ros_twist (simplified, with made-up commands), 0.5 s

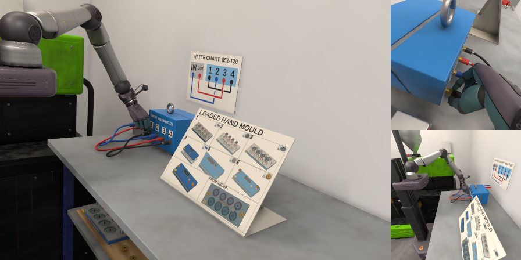R 623 163 75, 38 7 -92, 0 -100 -8, 6, tips 15 32 125, 15 62 125, 6 44 72, -10 40 65, -21 40 58. Base. Camera -128 -1103 464, 62 74 -24, 78 -62 11

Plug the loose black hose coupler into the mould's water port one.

twist: {linear: {x: -0.016, y: -0.001, z: 0.001}, angular: {x: 0.00, y: 0.00, z: 0.00}}
gripper: {position: 0.014}
thumb: {thumb_x: 0.000, thumb_y: 0.000, thumb_z: 0.000}
index: {index_x: 0.001, index_y: 0.001, index_z: 0.000}
middle: {middle_x: 0.000, middle_y: 0.000, middle_z: 0.003}
ring: {ring_x: 0.000, ring_y: 0.000, ring_z: 0.002}
little: {little_x: -0.001, little_y: -0.002, little_z: 0.002}
cmd_vel: {linear: {x: 0.000, y: 0.000}, angular: {z: 0.002}}
